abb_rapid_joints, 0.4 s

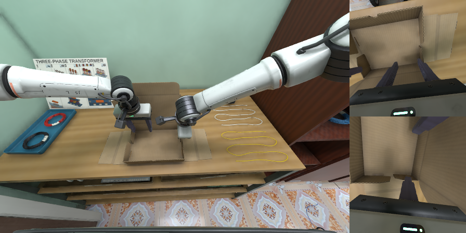R joints 109 10 -126 105 -107 54 10, 492 -29 70, 42 3 -91, 91 4 42, 0. L joints 102 35 -115 104 -94 67 -108, 486 157 78, 17 1 -99, -4 100 0, 70. Torso joints 400. Base. Head 0 47. Camera 146 0 529, 68 0 -73, 0 -100 0
T_ROB_R: MoveAbsJ [109.2,10.1,-126.5,105.0,-107.4,54.4,9.7], vmax, fine, tool0;
T_ROB_R: g_MoveTo 0.0;
T_ROB_L: MoveAbsJ [102.2,35.3,-115.3,104.2,-94.2,66.6,-108.4], vmax, fine, tool0;
T_ROB_L: g_MoveTo 69.6;
Set_torso [400.1];
Set_base [0.0,0.0,0.0];
Set_head [0.1,47.1];

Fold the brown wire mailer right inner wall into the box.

T_ROB_R: MoveAbsJ [107.7,9.7,-127.4,103.5,-108.1,53.6,9.3], vmax, fine, tool0;
T_ROB_L: MoveAbsJ [101.9,44.5,-117.0,106.6,-96.2,65.4,-114.6], vmax, fine, tool0;
T_ROB_L: g_MoveTo 25.5;
Set_head [0.1,46.9];
